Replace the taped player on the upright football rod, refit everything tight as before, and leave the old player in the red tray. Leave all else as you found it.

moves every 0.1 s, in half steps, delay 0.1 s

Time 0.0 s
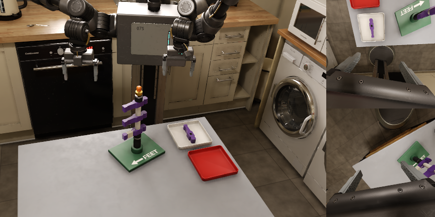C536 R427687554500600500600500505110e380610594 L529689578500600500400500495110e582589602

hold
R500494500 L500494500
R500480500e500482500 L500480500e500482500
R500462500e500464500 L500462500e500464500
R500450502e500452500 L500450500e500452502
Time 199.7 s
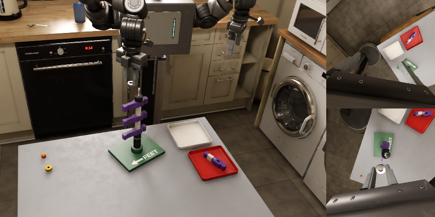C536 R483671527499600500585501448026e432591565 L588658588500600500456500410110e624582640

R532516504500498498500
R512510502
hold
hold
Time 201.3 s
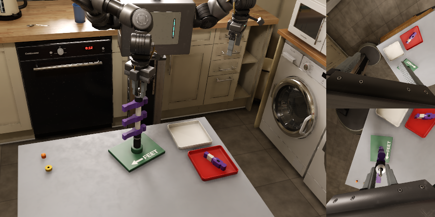C536 R489685527500600500586500448026e437598560 L587658587500600500456500410110e624582640

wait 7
R500500500500500500524
hold
hold
hold
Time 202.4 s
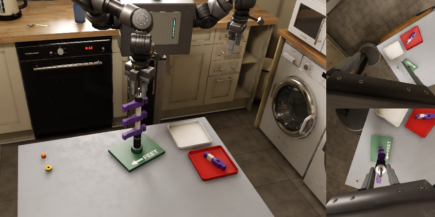C536 R489685527500600500586500448039e437599560 L587658587500600500456500410110e624582640

hold
hold
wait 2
R500476500
R496450499
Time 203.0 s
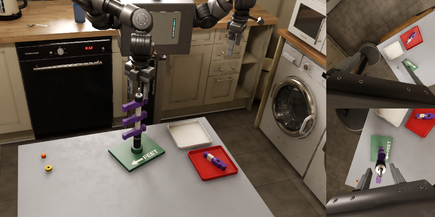C536 R489685527500600500586500448050e437599560 L587658587500600500456500410110e624582640

R485438491500506500500
R469452482500512500500
R447496466500520500500
R427542454500528500500
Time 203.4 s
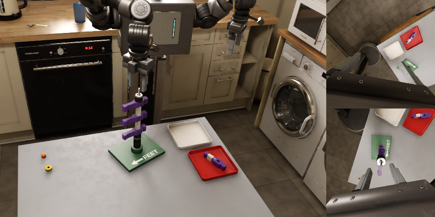C536 R486675526500600500584500445050e436594563 L588658588500600500456500410110e624582640

R420568448502530500500
R418572448500530500500
R419572454500532500500
R416572460500532502500
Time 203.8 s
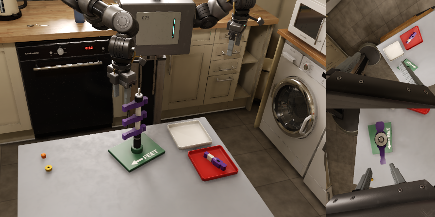C536 R471685516500600501571500430050e427602558 L587658587500600500456500410110e624582640

R415570466500530502500
R413572467498530500500
R412572469498532500500
R411572473498532500500e447560490
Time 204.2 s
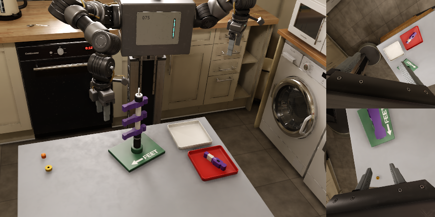C536 R454700508500600501554501416050e417612555 L587658587500600500456500410110e624582640

R413572477500530500500e449564492
R412572479500530500500e454556497
R410572479500530500500e455558500
R410572479498530502500e457564500
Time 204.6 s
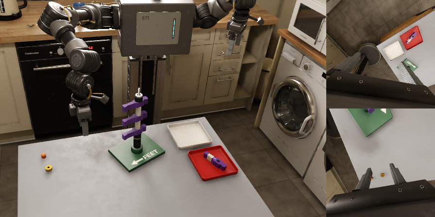C536 R436715503500600501534501406050e406624553 L587658587500600500456500410110e624582640

R410572481500530502500e463564501
R410572481500530500500
R410572479500530500500
R414572480498530500500
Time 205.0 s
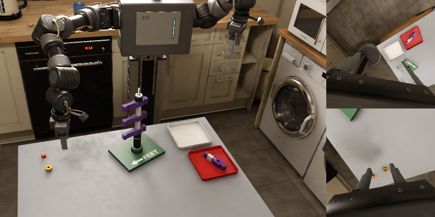C536 R417730499500600501513501401050e400637553 L587658587500600500456500410110e624582640

R426572484498526502500
R443570487500520502500
R471554492
R491536496
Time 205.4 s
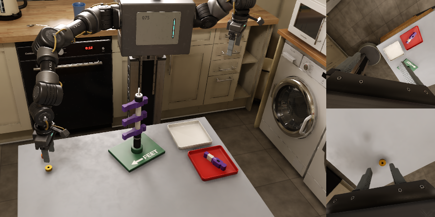C536 R402745495500600501495501400050e399649552 L587658587500600500456500410110e624582640

R500516500498500500500
hold
hold
hold
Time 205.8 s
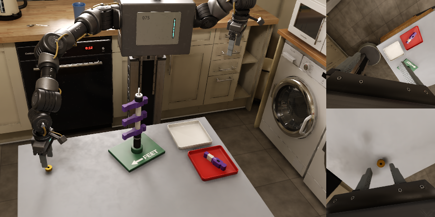C536 R401750495500600500493500400050e400653552 L587658587500600500456500410110e624582640

hold
R502516500
R502532500
R502546500
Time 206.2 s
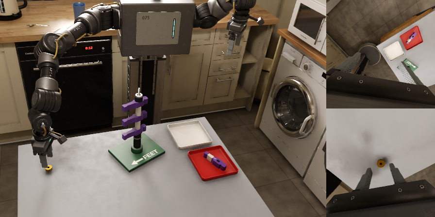C536 R401750495500600500494500400050e400653552 L587658587500600500456500410110e624582640

R500546498
R500538500
R500524500
R500510500
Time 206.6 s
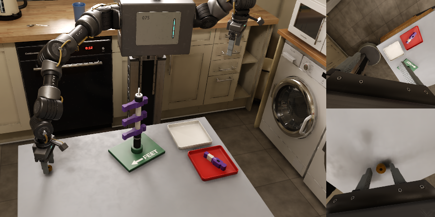C536 R401759495500600500494500400050e403660551 L587658587500600500456500410110e624582640

hold
hold
R500500500500500500460
R500500500500500500460
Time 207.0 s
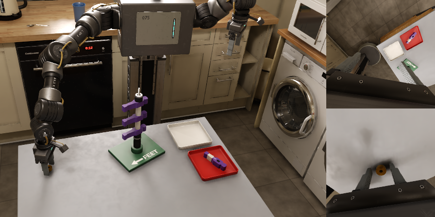C536 R401761495500600500494500400050e404661551 L587658587500600500456500410110e624582640

R500500500500500500460
R500500500500500500460
R500500500500500500473
hold
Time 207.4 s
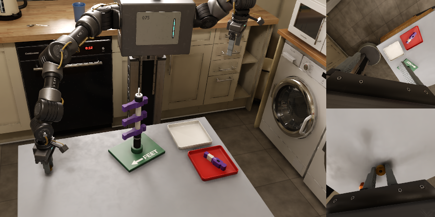C536 R401761495500600500494500400025e404661551 L587658587500600500456500410110e624582640

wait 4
R500478500
R502454500
R509432504500496500500
R521424510500492500500
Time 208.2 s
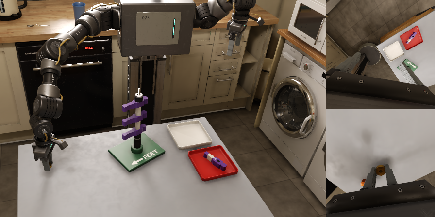C536 R401755495500600500494500400025e402658551 L587658587500600500456500410110e624582640

R540418516500484500500
R559418521500478500500
R569418525502474500500
R571418525502472500500
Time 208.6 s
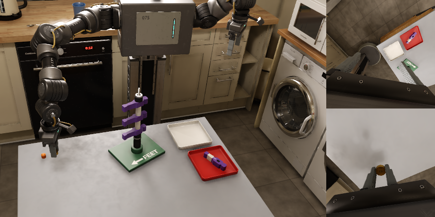C536 R410739498500600499506499400025e397645553 L587658587500600500456500410110e624582640

R571416525502472500500
R571418525500472500500
R571418525500472498500
R570420527502474500500
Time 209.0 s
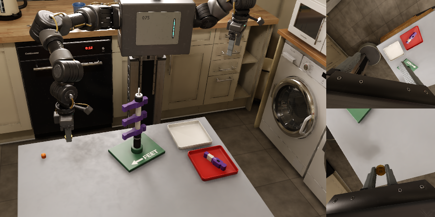C536 R424722503499600499526500403025e398632555 L587658587500600500456500410110e624582640

R572420526502474500500
R574422526502472500500
R576424529500472500500
R578426529500472500500e543436508
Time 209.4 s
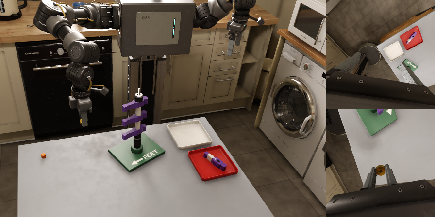C536 R439706509499600500544500410025e402622556 L587658587500600500456500410110e624582640

R578428529500472500500e551430512
R580428529502472498500e555436512
R582432532502474498500
R584436530500474500500e558446515
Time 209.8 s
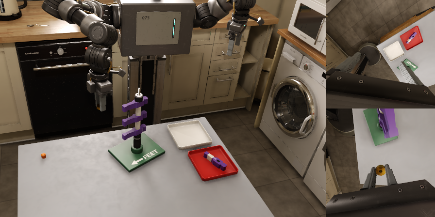C536 R455691515500600500561500420025e412609558 L587658587500600500456500410110e624582640

R584438530500472500500e565440520
R586436532500472500500
R586436532500472500500
R586440530500474500500
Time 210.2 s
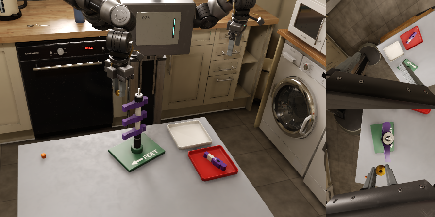C536 R472678521499600500575500434025e424597562 L587658587500600500456500410110e624582640

R576460527502478500500
R567480525502482500500
R544502516500488498500
R521514508
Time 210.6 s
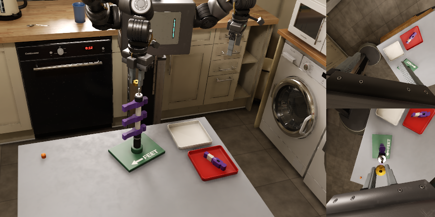C536 R487671527499600500584501446025e437592564 L588658587500600500456500410110e624582640

R504514503
hold
hold
hold
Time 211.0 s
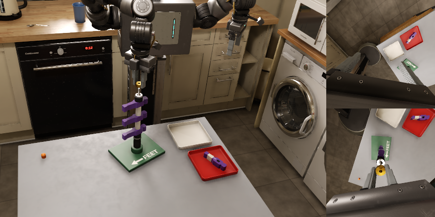C536 R489673527500600500584500447025e438593564 L587658587500600500456500410110e624582640

R502510500
R500522500
R498530500
R498530500
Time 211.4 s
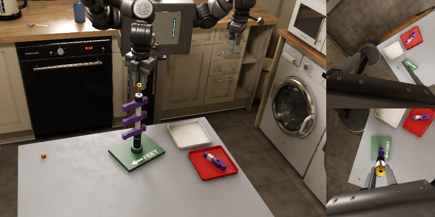C536 R489676527500600500584500446025e438594563 L587658587500600500456500410110e624582640

R500530500
R500522500
R500514502
hold
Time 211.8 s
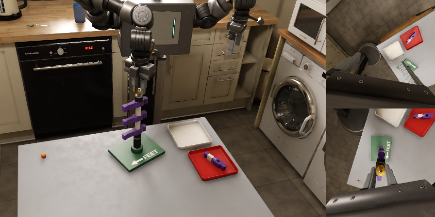C536 R489681527500600500584500446025e437597561 L587658587500600500456500410110e624582640

R500502500
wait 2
R500504500500514502500
R500504500500534502500
R500504500500568500500
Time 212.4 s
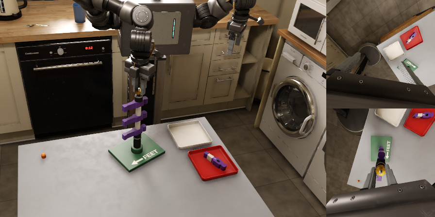C536 R489682527500600500583500444025e437598560 L587658587500600500456500410110e624582640

R500504500500596500500e499506496
R500504500500612500500
R500504500500614500500e500504498
R498504502500614500500e502498500
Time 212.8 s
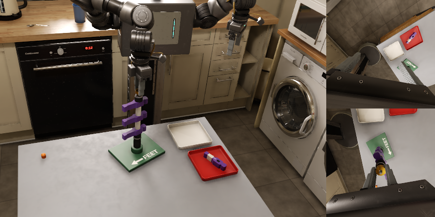C536 R489682527500600500538500408025e436599559 L587658587500600500456500410110e624582640

R498504502500614502500
R498504502500614502500e502500500
R500504502500614500500
R500504502500614502500e504496503
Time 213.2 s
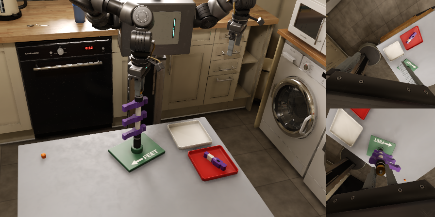C536 R489682527500600500461500408025e436599559 L587658587500600500456500410110e624582640

R499504504500616502500
R499504504500614502500e500500500
R499504504500614502500e502500500
R499504504500614502500e502500500
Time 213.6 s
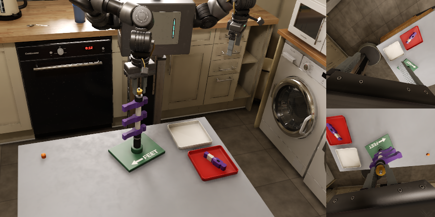C536 R489682527500600500407500464025e436599559 L587658587500600500456500410110e624582640

R501504504500614502500e502500500
R501504504500616502500
R501504504500612500500e502500500
R501502504500614500500
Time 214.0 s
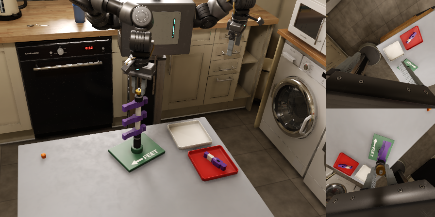C536 R488682527500600500409500541025e436600559 L587658587500600500456500410110e624582640

R501502504500614500500e506496503
R503502505500614500500
R504502503500614500500e504498501
R504502503500614500500e502498500
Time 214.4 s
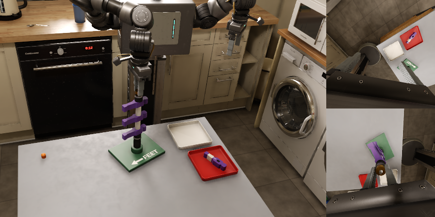C536 R488682527499600500465500594025e436599559 L587658587500600500456500410110e624582640

R504502503500612500500e500500498
R504502503500614500500e500500500
R504502501500614500500e502500500
R504502501500614500500e504498503
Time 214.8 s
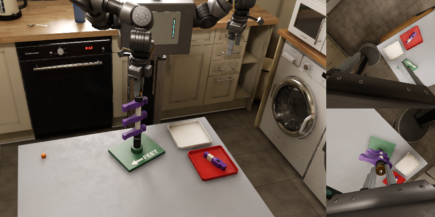C536 R488682527500600500542500591025e436599559 L587658587500600500456500410110e624582640

R502502500498610500500
R502502500498596500500
R502502500500576500500
R502502500500546500500e503504496
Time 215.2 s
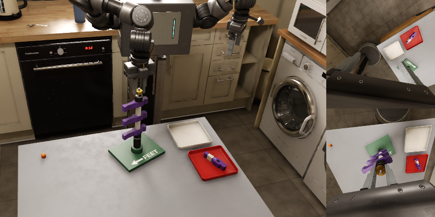C536 R488682527500600500592500538025e436600559 L587658587500600500456500410110e624582640

hold
hold
hold
R502502500500500500513
hold
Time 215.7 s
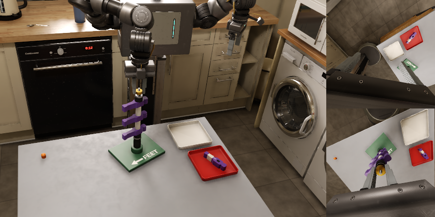C536 R488682528500600500598500519025e436601558 L587658587500600500456500410110e624582640

hold
hold
R500500500500498502500
R498498500500486500500
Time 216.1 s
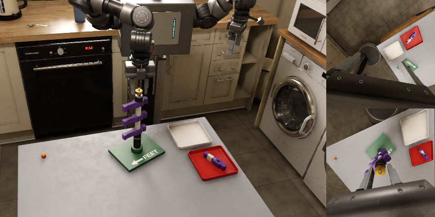C536 R489682527500600500598500519038e436601558 L587658587500600500456500410110e624582640

R498496500500466500500
R498498500500434500500
R500500500500406500500
R502500500500390500500e508478514
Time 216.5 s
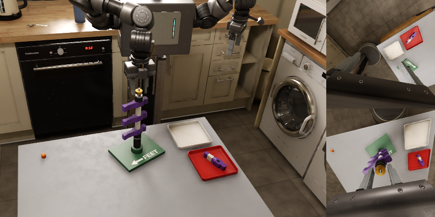C536 R489682527499600500591501542038e436600559 L587658587500600500456500410110e624582640

R500500500500388500500
R500498500500390500500
R500500502502388500500e510480514
R500500500502388500500e508486512
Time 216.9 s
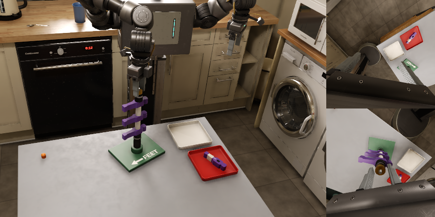C536 R489682527500600500536500593038e438596561 L587658587500600500456500410110e624582640

R500500500500388500500
R500500500500388500500e498502500
R500498500500388500500
R498500500500390500500e500498500
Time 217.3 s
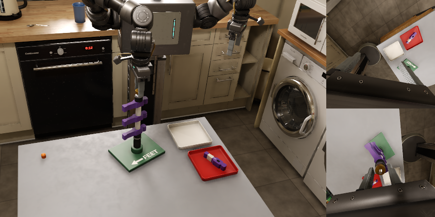C536 R489682527499600500459500591038e439594563 L587658587500600500456500410110e624582640

R500500500500388500500e500500500
R500500500500388500500
R500500500502388500500e500502500
R500498502502388500500
